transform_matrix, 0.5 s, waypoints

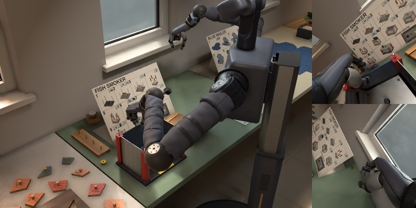R 439 -380 332, 1 0 -100, 98 17 0, 22, tips 15 28 125, 24 65 125, 6 66 126, -10 40 66, -22 39 60. L 455 142 176, 6 -3 -100, -92 39 -6, 22, tips 15 -28 124, 24 -66 125, 7 -66 125, -10 -40 66, -22 -39 60. Base. Camera -74 1307 1062, 30 -79 -53, -94 -35 -1
right matrix: -0.175 0.985 0.005 0.439 0.985 0.175 -0.002 -0.380 -0.003 0.005 -1.000 0.332; gripper: 0.022; thumb: 0.015 0.028 0.125; index: 0.024 0.065 0.125; middle: 0.006 0.066 0.126; ring: -0.010 0.040 0.066; little: -0.022 0.039 0.060
left matrix: -0.394 -0.917 0.055 0.455 -0.919 0.393 -0.026 0.142 0.002 -0.061 -0.998 0.176; gripper: 0.022; thumb: 0.015 -0.028 0.124; index: 0.024 -0.066 0.125; middle: 0.007 -0.066 0.125; ring: -0.010 -0.040 0.066; little: -0.022 -0.039 0.060
base: 0.000 0.000 0.000

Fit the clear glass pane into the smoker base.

right matrix: -0.196 0.981 0.005 0.438 0.981 0.196 -0.002 -0.379 -0.003 0.005 -1.000 0.330; gripper: 0.023; thumb: 0.015 0.027 0.125; index: 0.024 0.066 0.126; middle: 0.006 0.067 0.126; little: -0.021 0.039 0.059
left matrix: -0.394 -0.918 0.057 0.456 -0.919 0.393 -0.027 0.143 0.002 -0.063 -0.998 0.188; index: 0.024 -0.065 0.125; little: -0.021 -0.039 0.060
